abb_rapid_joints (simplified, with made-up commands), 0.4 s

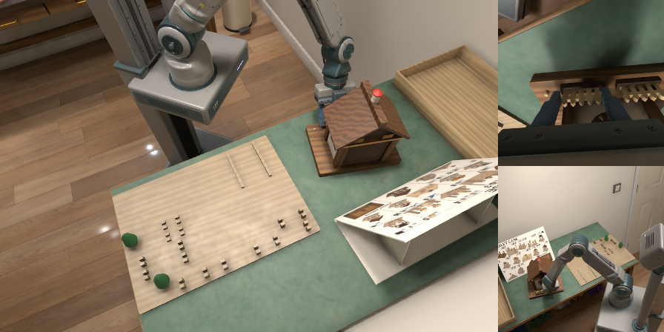R joints -3 37 10 116 123 -33 -60, 547 17 50, 20 -33 -92, 85 52 0, 61. Torso joints 556. Base. Camera 583 -628 841, -24 43 -87, 92 39 -6
MoveAbsJ [-3.3,36.9,10.0,115.9,122.9,-32.9,-60.1], v10, fine, tool0;
g_MoveTo 60.9;
Set_torso [555.7];
Set_base [0.0,0.0,0.0];

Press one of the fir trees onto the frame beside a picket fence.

MoveAbsJ [-3.6,30.7,11.0,119.8,126.8,-34.4,-62.7], v100, fine, tool0;
Set_base [0.0,-0.1,0.0];
